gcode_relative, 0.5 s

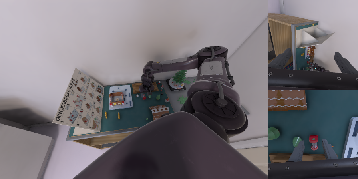R 395 -387 76, 0 0 -100, 40 92 0, 45. L 262 438 365, 66 -56 -50, 45 -23 86, 110. Base. Head -38 52. Camera 111 -46 714, 48 -38 -79, -61 -79 0

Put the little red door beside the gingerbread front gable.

T1 G91 G1 X-0.4 Y0.4 Z-6.7 A0.0 B0.0 C-0.4 S44.9
T2 G91 G1 X0.4 Y0.2 Z-0.2
